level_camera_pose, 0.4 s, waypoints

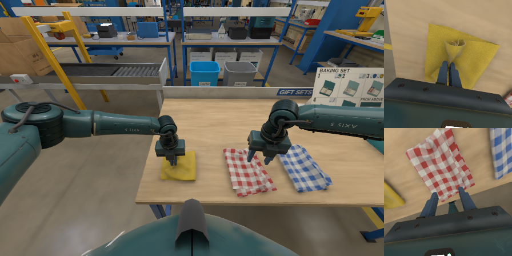R 240 437 301, 0 100 1, 98 1 -18, 50. L -80 533 354, 3 100 -1, 100 -3 3, 5. Base. Head 0 43. Camera 557, 0 68 73, 100 0 0
R560609325500600501598501482050 L480633339503600499600497503005 B500500500 E500500

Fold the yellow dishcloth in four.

R560609326 L480634339503600499600497503006 E505501
